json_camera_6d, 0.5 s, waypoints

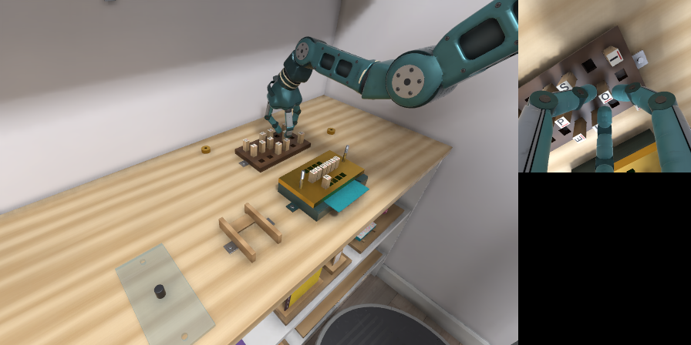R 81 -131 809, 10 71 70, 94 17 -30, 22, tips 0 -20 152, 16 9 152, -17 10 152. Base. Camera 1261, 2 -78 -63
{"arm": {"position": [0.081, -0.131, 0.809], "rotation": [0.334, -0.685, 0.648, 0.938, 0.172, -0.302], "gripper": 0.022, "thumb": [0.000, -0.020, 0.152], "index": [0.016, 0.009, 0.152], "middle": [-0.017, 0.010, 0.152]}, "base": [0.000, 0.000, 0.000]}

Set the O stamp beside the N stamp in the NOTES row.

{"arm": {"position": [0.081, -0.127, 0.812], "rotation": [0.334, -0.686, 0.647, 0.938, 0.175, -0.300], "gripper": 0.022, "thumb": [0.000, -0.019, 0.152], "index": [0.016, 0.010, 0.152], "middle": [-0.017, 0.010, 0.152]}, "base": [0.000, 0.000, 0.000]}
